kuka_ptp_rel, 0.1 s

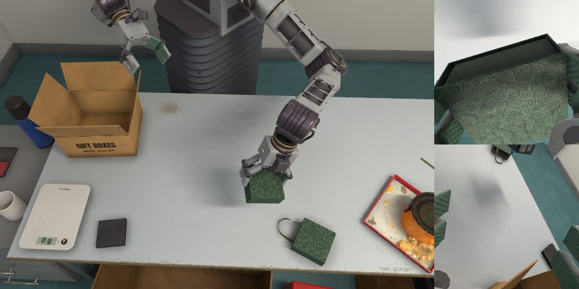R joints 55 7 -51 106 -113 69 -29, 465 239 324, 6 85 -53, 95 12 29, 112. L joints -17 62 43 95 71 -98 41, 443 693 187, 29 -7 -95, -77 57 -28, 97. Torso joints 287. Camera 819 927 968, -38 -43 -82, -74 68 -1

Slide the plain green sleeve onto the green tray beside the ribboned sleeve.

L: PTP_REL {A1 0.05, A2 0.67, A3 -0.34, A4 -3.59, A5 -0.12, A6 1.15, A7 -6.25}
L: GRIP(91.6)
